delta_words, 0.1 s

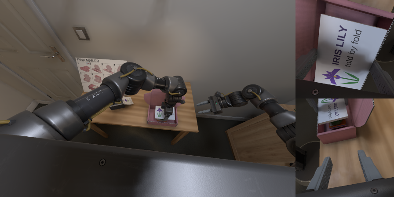R 356 635 329, -75 66 5, 8 0 100, 50. L 126 680 324, -7 100 1, -9 0 -100, 99. Base. Head 6 57. Camera 1559, 0 84 54, 100 0 0

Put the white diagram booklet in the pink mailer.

R right 0 L left 1 down 33 close 10 B500500500 E499500
